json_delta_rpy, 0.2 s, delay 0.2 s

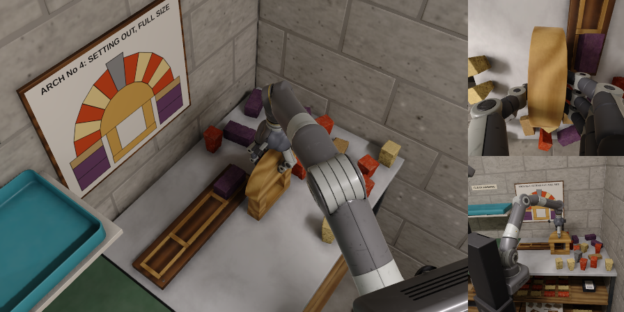R 694 -3 212, 0 0 -100, 89 47 0, 45, tips 0 -35 175, 30 33 178, 0 33 178, -30 34 178. Base. Camera -118 476 1376, 59 -25 -77, -40 -92 -1

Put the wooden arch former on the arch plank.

{"arm": {"position": {"x": -1.5, "y": 11.4, "z": 22.7}, "rotation": {"roll": 0.2, "pitch": -0.1, "yaw": 0.0}, "grip": 0.19}}
